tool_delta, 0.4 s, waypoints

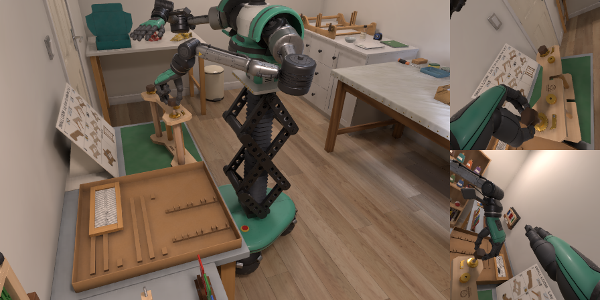R -259 320 1169, -8 89 -44, -18 -45 -87, 30, tips 55 104 74, 27 144 97, 4 154 101, -17 145 98, -40 124 85. L -188 455 1031, 3 100 1, 90 -2 -45, 29, tips 14 -24 124, 23 -70 126, 6 -66 125, -10 -42 56, -22 -42 51. Base. Camera 750, 0 54 84, 100 0 0

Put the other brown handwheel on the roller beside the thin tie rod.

R500500500i500500500r500500500l500501499 L500500510500500500485t501486497i499509498m500506498r500500500l500500500 B500500500
